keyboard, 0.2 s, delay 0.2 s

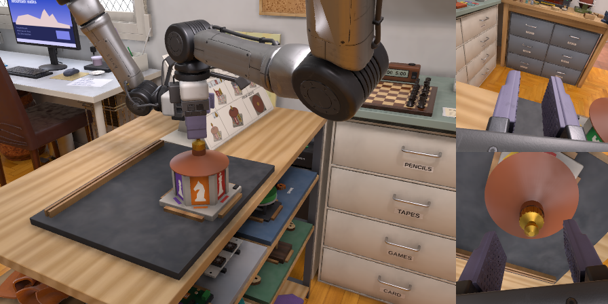R -73 318 790, 0 100 0, 14 0 -99, 60. L -57 327 966, 96 0 -28, -28 0 -96, 26. Base. Camera 513, -1 43 90, 100 2 0

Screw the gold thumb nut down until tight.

R> a21 r19 s3 z10
